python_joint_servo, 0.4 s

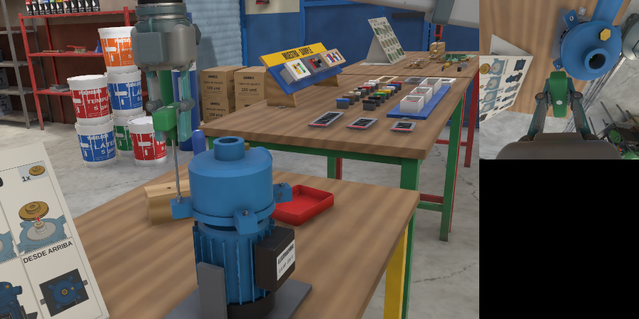R joints -15 101 207 207 2 -102 -92, 875 219 305, -2 2 -100, -96 -29 1, 20. Torso joints 613. Base. Camera 490 680 451, 50 -81 -31, -86 -51 -5
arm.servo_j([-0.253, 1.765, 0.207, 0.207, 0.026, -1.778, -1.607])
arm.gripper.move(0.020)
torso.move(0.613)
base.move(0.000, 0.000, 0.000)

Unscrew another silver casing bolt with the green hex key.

arm.servo_j([-0.261, 1.760, 0.209, 0.209, 0.003, -1.787, -2.643])
arm.gripper.move(0.011)
